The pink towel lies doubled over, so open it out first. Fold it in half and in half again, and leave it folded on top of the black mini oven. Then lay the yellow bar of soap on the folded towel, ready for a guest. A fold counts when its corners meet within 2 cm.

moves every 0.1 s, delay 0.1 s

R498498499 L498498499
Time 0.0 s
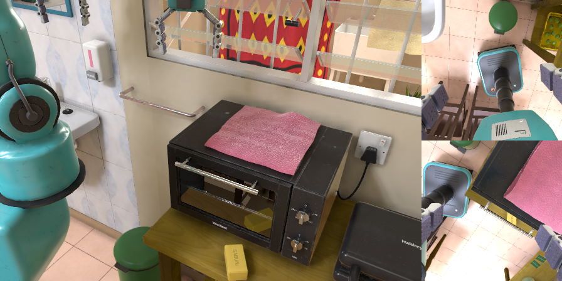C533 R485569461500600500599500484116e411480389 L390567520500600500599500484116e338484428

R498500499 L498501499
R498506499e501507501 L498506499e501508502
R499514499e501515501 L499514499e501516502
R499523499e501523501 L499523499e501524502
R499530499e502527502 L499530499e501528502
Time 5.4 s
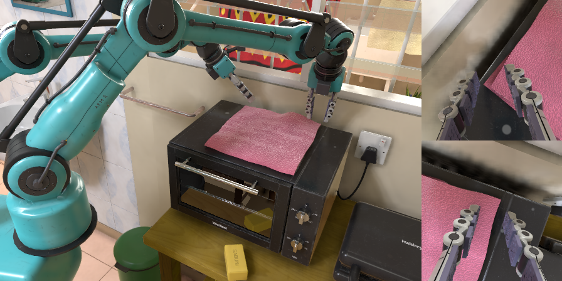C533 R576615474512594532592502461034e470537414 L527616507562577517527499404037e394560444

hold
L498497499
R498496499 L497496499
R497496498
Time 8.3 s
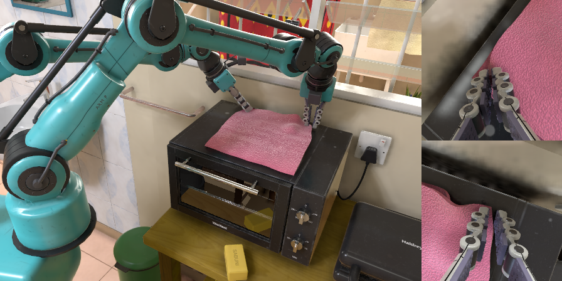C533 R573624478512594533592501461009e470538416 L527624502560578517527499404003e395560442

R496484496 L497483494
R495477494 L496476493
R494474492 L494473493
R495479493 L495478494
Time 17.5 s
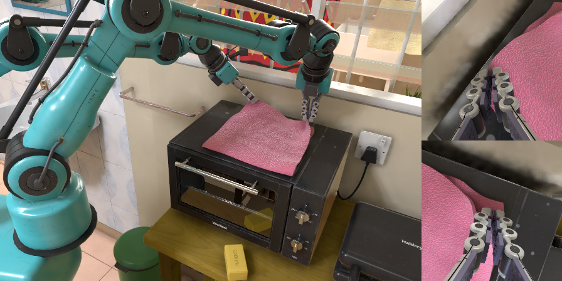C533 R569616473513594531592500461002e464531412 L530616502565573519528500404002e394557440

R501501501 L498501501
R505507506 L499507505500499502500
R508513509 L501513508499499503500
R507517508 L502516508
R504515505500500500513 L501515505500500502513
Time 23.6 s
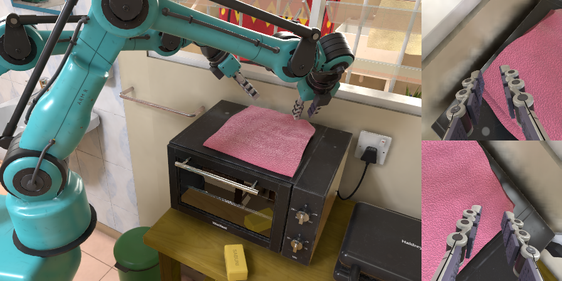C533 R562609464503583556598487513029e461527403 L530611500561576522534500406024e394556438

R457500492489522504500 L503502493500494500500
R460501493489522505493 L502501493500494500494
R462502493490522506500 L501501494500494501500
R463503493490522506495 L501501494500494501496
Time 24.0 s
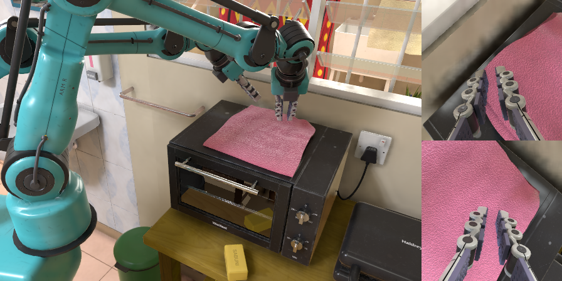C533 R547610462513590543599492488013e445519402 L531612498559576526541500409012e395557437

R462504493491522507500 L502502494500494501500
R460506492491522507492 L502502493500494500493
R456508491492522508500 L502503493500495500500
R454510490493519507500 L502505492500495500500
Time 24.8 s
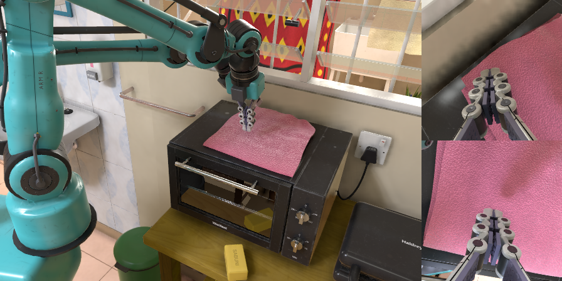C533 R522616457514596523587499451000e428514398 L534616494556577532550500413000e398560434

R474516493 L502516495
R477517494 L501517495
R479517495 L501518496
R480513499 L496514499
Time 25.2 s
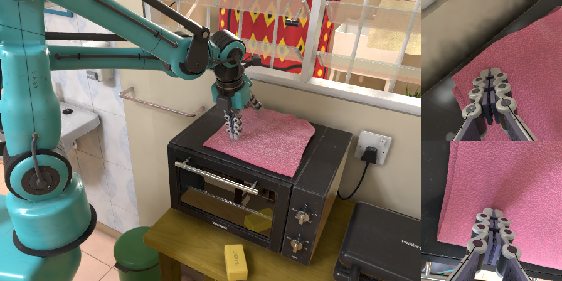C533 R514622456514597522587499450000e424513397 L535621493556577532550500413000e399561434

R478508504 L487509505
R473503511 L475503513
R466500518 L463501521
R460500523 L456501527
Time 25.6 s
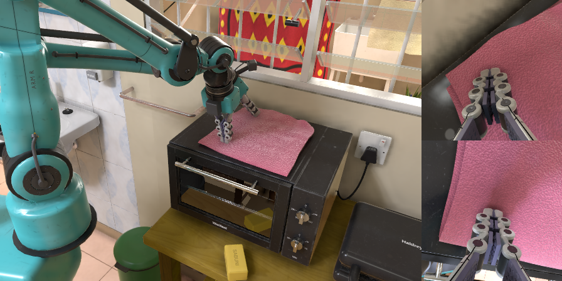C533 R509624456514597522587499450000e422513396 L532624493556576532550500413000e398559434

R458500526 L453501530
R457500526 L452501530
R458500526 L452500530
R461500523 L457500527
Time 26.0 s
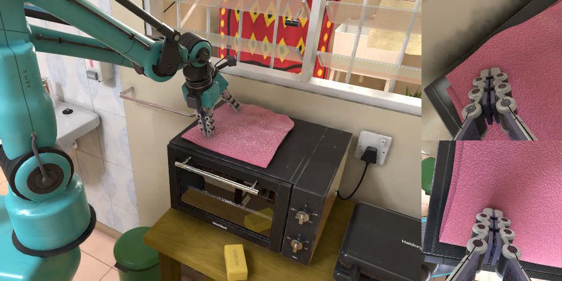C533 R495624465514597522587499450000e417512394 L517624503556576532550499413000e390549436

R468500519 L463500523
R476497513501500501510 L473497516500499501510
R484493507501500501509 L481490511500499501508
R489487502501500501519 L487480507500499501516
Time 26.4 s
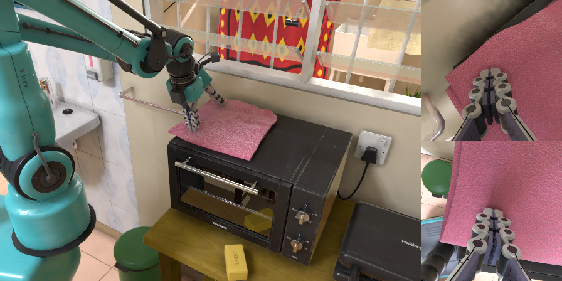C533 R486624471514597522587499450000e414512392 L506624510556576532550499413000e384543439

R491481499 L489470506
R491479497500499500515 L490467504500500500514
R491480497 L491470502
R493485497500500500500 L493478501
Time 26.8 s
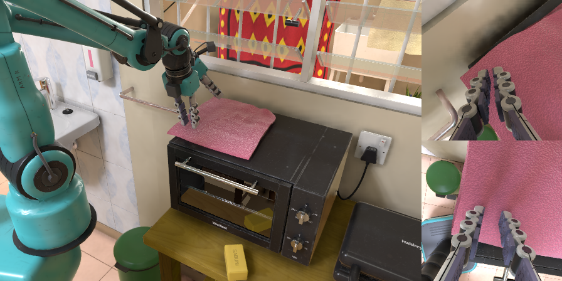C533 R483619471513597522587500450024e411512388 L503616512555577532551500414006e380540438

hold
hold
hold
hold
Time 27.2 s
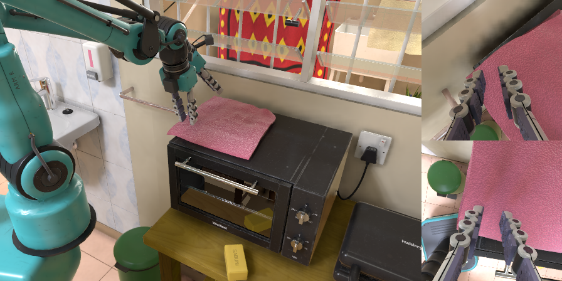C533 R482617471513597522587500450024e409512386 L502613512556577532550500414020e379538438

L498497499
hold
hold
hold
hold
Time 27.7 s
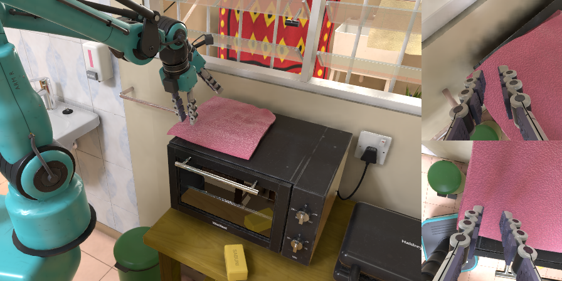C533 R482617471513597522587500450024e409512386 L502612512556577532550500414020e378538438

hold
R509494503500499500497 L500498499500500501497
R522490507 L501499499499500502494
R539484514501499500494 L504499500498500504500
R552482518501498500493 L506501500497500506492
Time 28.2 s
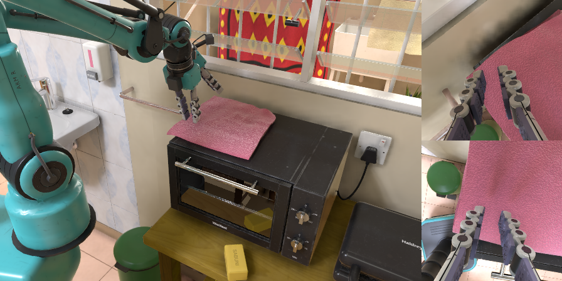C533 R486615472513597522587500451019e410512388 L503612512555577532551500414015e379538438

R562482521 L507501501496500507500
R566485522500498499495 L507501500496500507500
R568490523501498499500 L506501500496500507500
R569494523501498499500 L506501499496500506496
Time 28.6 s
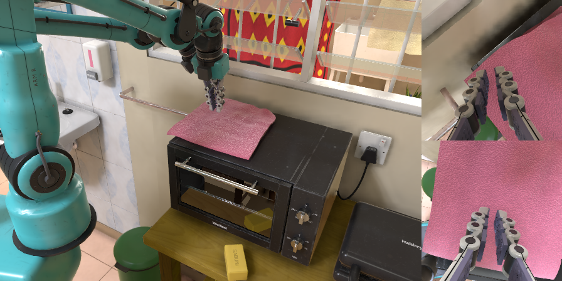C533 R505611479512597523588501453009e420513397 L505613513549583529551500414011e383543440

R570498523501498499500 L506502500496500506500
R570501522501498499490 L506502500496500506495
R568505521501498498500 L505503500497500506500
R564508520501498498500 L504503499497500506500
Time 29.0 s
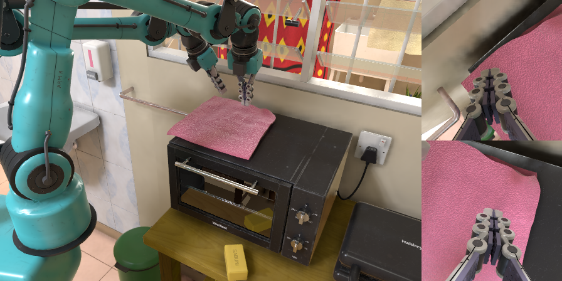C533 R527610486511596524589501455000e436517408 L508614513543587525551500414000e387550442

R552508516 L503502499
R539507512501499499500 L501501499498500503500
R523504506 L500500499
hold
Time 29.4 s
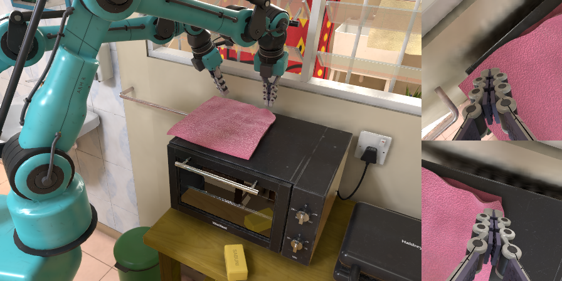C533 R543613491511596525590500456000e450524416 L509616513539589523551500414000e391556444

hold
hold
hold
hold
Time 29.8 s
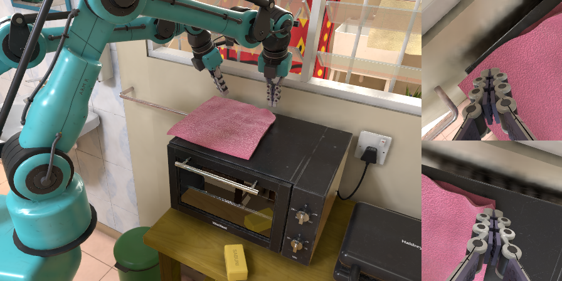C533 R546614492512596525590500456000e452526417 L509616513538590522550500414000e392557444

hold
hold
L499498499
hold
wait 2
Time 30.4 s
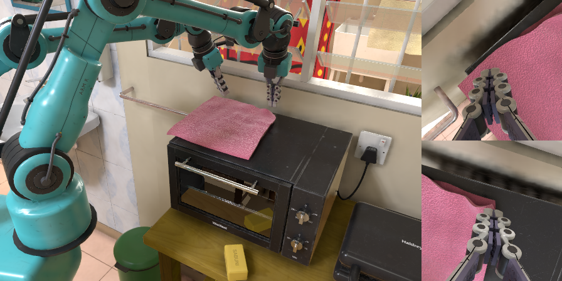C533 R546614492512596525590500456000e452526417 L509616513538590522550500414000e392558444

R501504502 L498507499
R502509504 L497514499
R503514504 L497518499
R502516503 L498517500
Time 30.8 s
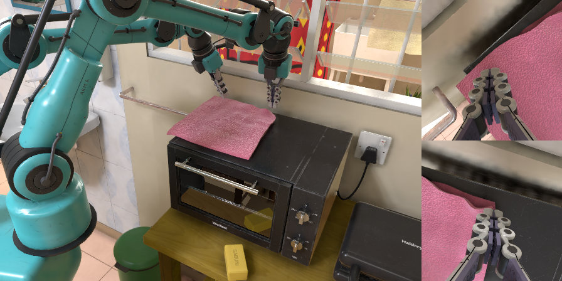C533 R547616493512596525590500456000e453527418 L509619513538590522550500414000e392558444

R500515501 L498513499
R499514499 L498509499
R499513499 L498506498
R499512498 L499504499
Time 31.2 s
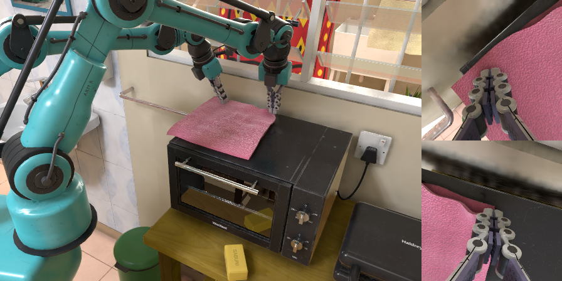C533 R547621493512596525590500456000e455528419 L509623513538590522550500414000e392558444

R503508497
R507503495 L500501498
R510500493 L501501498
R512500492 L502501497
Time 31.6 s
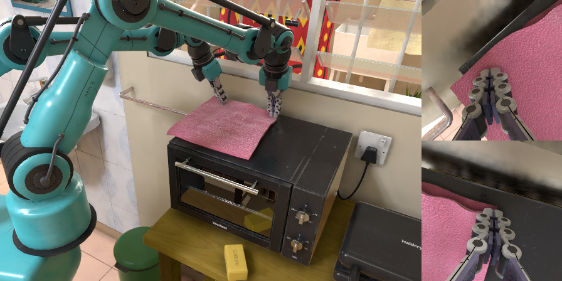C533 R548624493512596525590500456000e457529420 L509624513538590522551500414000e392558444

R512499492
R512497492 L502499497
R509489494 L501491498
R504479495500500500523 L500481499500500500516
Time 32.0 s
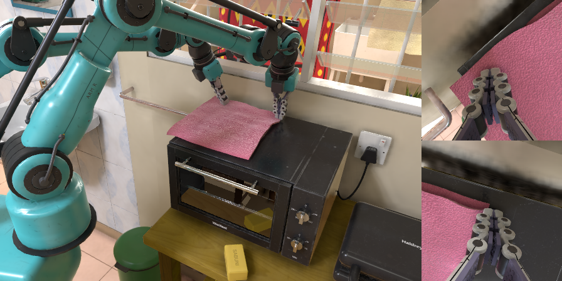C533 R552624490512596525590500456000e459531420 L510624513538590522551500414000e393559444

R497469494 L495470501
R490462490500500499540 L489463504500500500530
R486465488500500499526 L484465506
R485473488 L484473507
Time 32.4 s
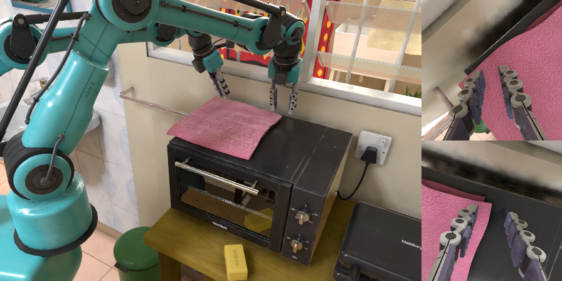C533 R552616488512596525590500456043e457529418 L509616514538590522551500414029e392558444

R489484491 L488484505
hold
hold
hold
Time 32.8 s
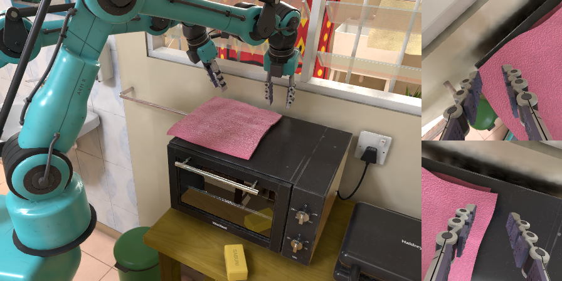C533 R549611486512596525590500456044e452525415 L505611515538590522550500414030e390555445

hold
hold
hold
R490497491 L497495499499499500500
R481495482500501500500 L495492500498499499503
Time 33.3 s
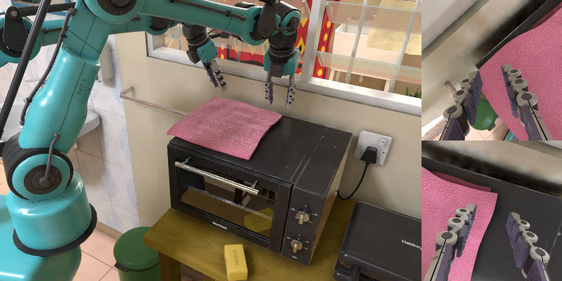C533 R549611486512596525590500456044e452525415 L505611516538590522551500414030e389554445

R467493470 L491487501496498498500
R455490462499502499500 L486482502494497498505
R445491458498503498500 L483478503492495497500
R439491459498503497503 L481475504491494497503
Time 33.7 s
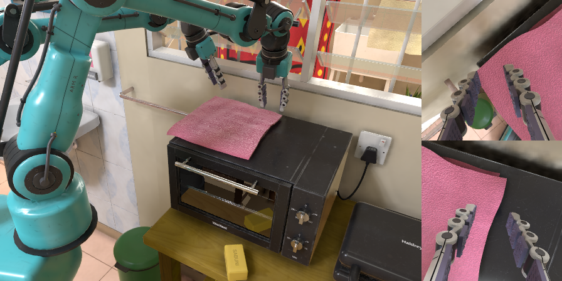C533 R542610479513596525590500455044e445520410 L504608516538590520552496415035e388553445

R435493464497503496500 L478474505489493496500
R433494469496502495505 L476473506488493495504
R430496478495502494500 L473471506487492493500
R428497487494502493503 L471469507486491492504
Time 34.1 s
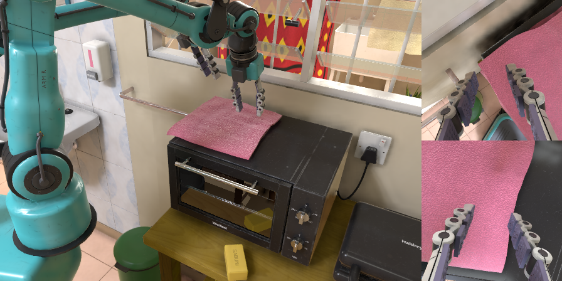C533 R522608467518596522588495453049e426513399 L498601518541591512558485420042e384550447

R427498497494503492500 L469468507486490491500
R427499506493502490500 L468468507486490490504
R429501513492501487500 L468469507486489490500
R431503518490500484505 L468470507486489489504
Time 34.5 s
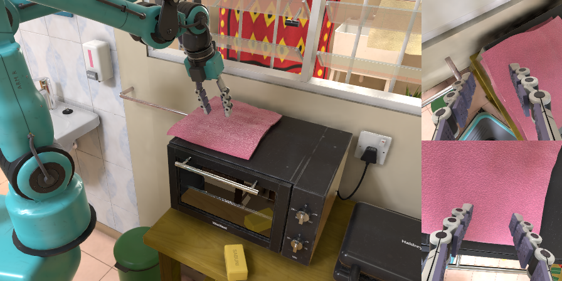C533 R500607465527595515586483451052e409512387 L489592520548588503563468429050e377543449

R436504520489500482500 L468471507487489488500
R442505520489500481504 L469474506488489488500
R451506518489499480500 L471476505489490488500
R459508516489499479504 L474479504490491489504
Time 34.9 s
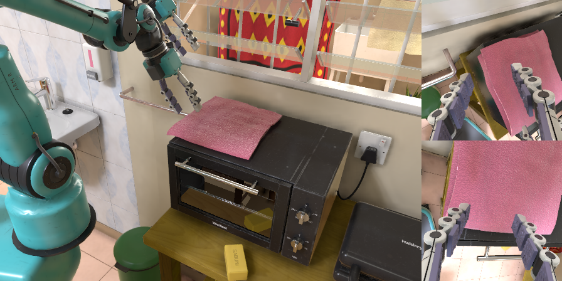C533 R480609471545589504580462454061e408513381 L479583523558581497566451443054e367535448

R468512513488500479500 L477482504492492490500
R475517512488500479505 L480485503493493492500
R480521510488501479500 L482488503494494493500
R483524508488500479504 L484489502495494493503
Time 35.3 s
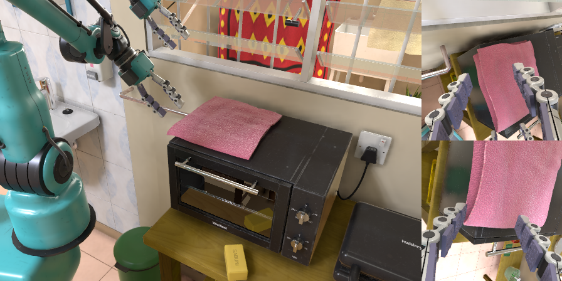C533 R469612476562578495570442460068e413512392 L472578524566575496565440454058e359530445

R485524507488501480500 L485490502496495494500
R486523505489500481500 L487491501496495494500
R489519504491500485500 L489492500497496495500
R492515502493500488500 L491494500
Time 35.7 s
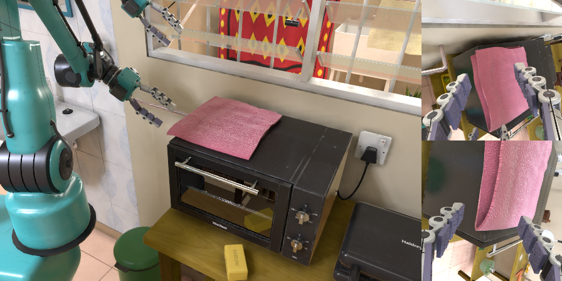C533 R464621479580558485552420470074e413516416 L467575525572569496563432462061e355526443

hold
R498503500498501497503 L497497498500499499500
R499500499499500499500
R499499499
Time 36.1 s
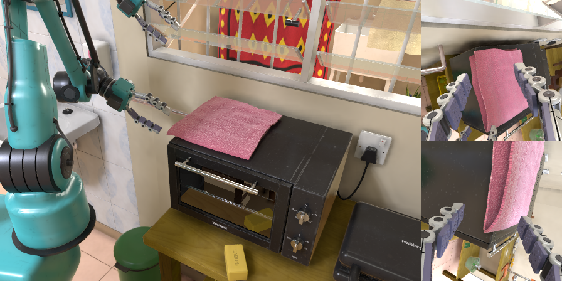C533 R462625480586548482543414475074e411521428 L465573526575567497562430465061e353525442

hold
hold
hold
hold
R506499495
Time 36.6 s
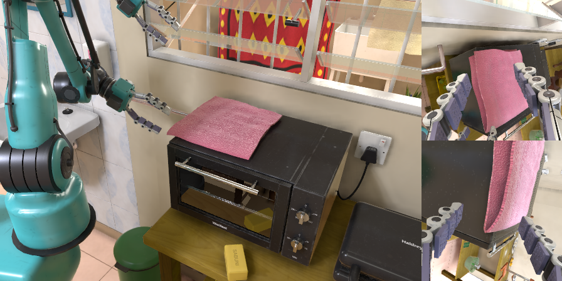C533 R462625480586548481543413475077e411521429 L465574526575566497561429465061e353525442

R513500491
R520501487
R523502485
R522501485
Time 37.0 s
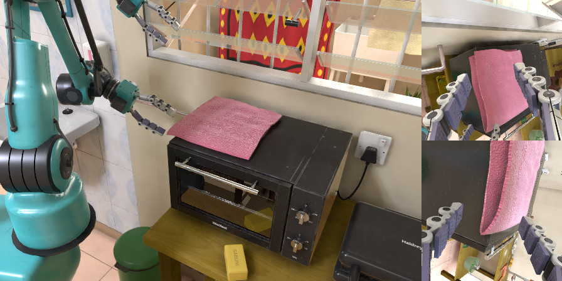C533 R466625477586548481543413475077e412521428 L465574526575566497561429465061e353525442

R519501487500500500480
hold
R505499496
hold
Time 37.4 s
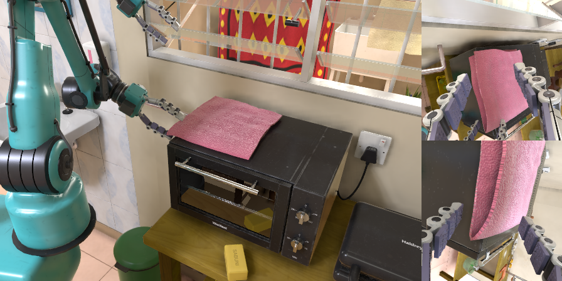C533 R472626474586548481544413475074e415520427 L466574526575566497562429465061e353525442

hold
R499498499500500500481
R498498499
hold
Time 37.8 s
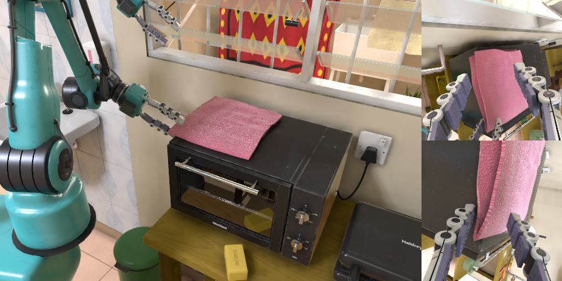C533 R472626474586548481543413475039e415520427 L465574526575566497562429465061e353525442

hold
R498499500500500500481
hold
hold
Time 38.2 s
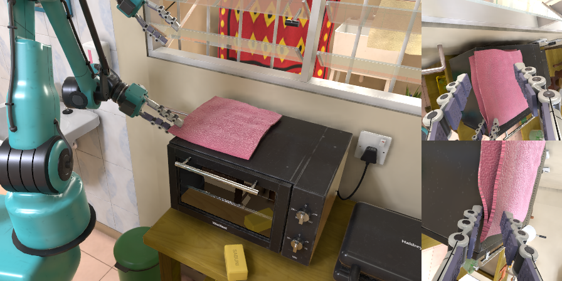C533 R472626474585548481544413475020e415520427 L465574526575566497562429465061e353525442

R498498499
R498498499500500500481
hold
R498498500
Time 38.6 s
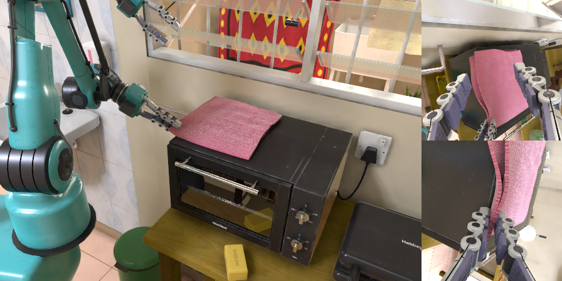C533 R472626474585548481544413475008e415520427 L466574526575566497562429465061e353525442

hold
hold
hold
hold
hold
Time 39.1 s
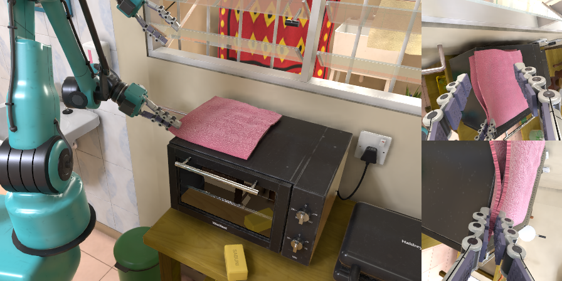C533 R472626474586548481543413476006e415520428 L465574526575566497562429465061e353525442

R499498498502500503500 L499499499
R500497498505501507500 L500501499500500500503
R502495497507501513500 L501503499500500499500
R504494496510501517500 L502505498
R505494495511500520500 L503506498499500498500
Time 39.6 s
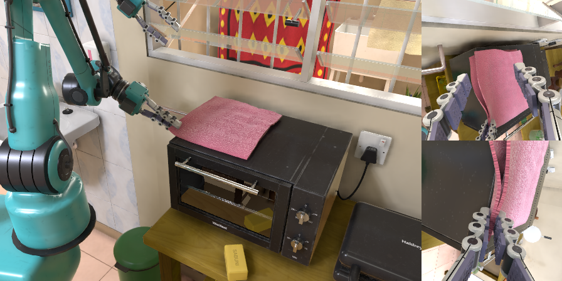C533 R472626474583553482548417472006e415518423 L466574526575566497561429465061e353525442

R505494495513499521500 L503508498499499498500
R505494495513499521500 L504510498
R505494495513499521500 L504513498500498498503
R506493495513500521500 L506516498500498497500
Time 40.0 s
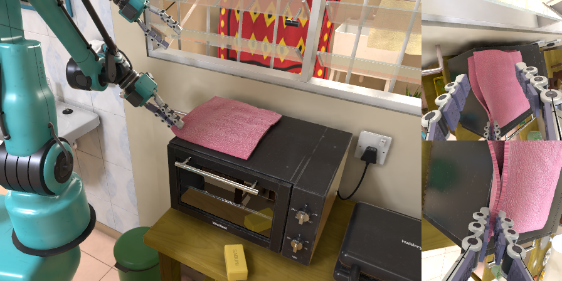C533 R474624473571570488563431464006e416513405 L467577526576565497560428466064e354526442

R506493495513500522500 L507521498500498496503
R506493495513500522500 L510529498499498495500
R507494495513500521500 L512537499499497494504
R507494495513500521500 L515546499498496492500
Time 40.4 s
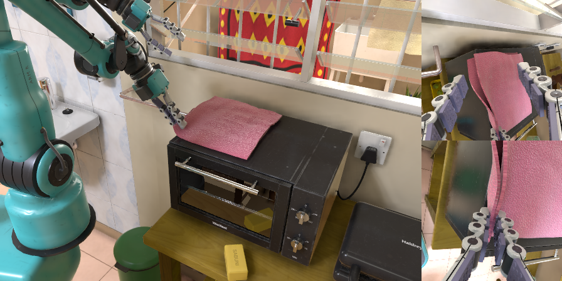C533 R476623472552585499576452457006e413512391 L469583525578562498559426467070e355526443

R507495495513500521500 L517554499499496491505
R507495495513500521500 L520559498499495491500
R507496495513500520500 L524561496499495491503
R506496495512500518500 L527559493499495491500
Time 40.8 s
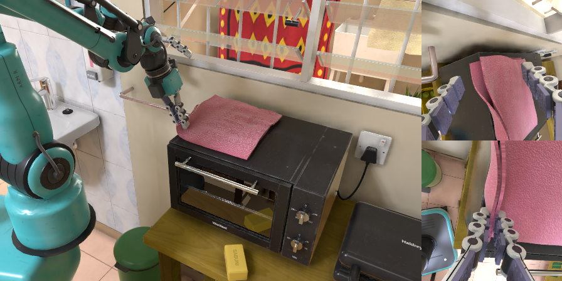C533 R479621470528595513585481451006e410512386 L475600525584554501552420471079e359530447

R505497496510500516500 L528555492499495491500
R504498496508500513500 L524545492500496493500
R502499497505500509500 L519534493500497495500
R500499498503500506500 L511519495
